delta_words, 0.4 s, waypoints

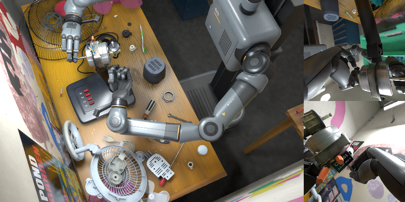R -254 987 570, -8 57 -82, 8 -81 -58, 1, tips 17 39 123, 24 55 124, 6 56 124, -14 43 56. L -106 1014 559, -26 -64 72, -46 -58 -68, 0, tips 17 -34 107, 25 -58 109, 6 -44 75, -13 -41 67. Base. Camera 1384, 3 93 38, 100 -4 0

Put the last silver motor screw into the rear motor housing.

R right 1 away 1 tipaway 0 close 1t505526488i499482492m500487494r500500500 L left 4 up 8 away 7 tipaway 0 close 1t500495500i499508500m500500500r500500500 B500500500
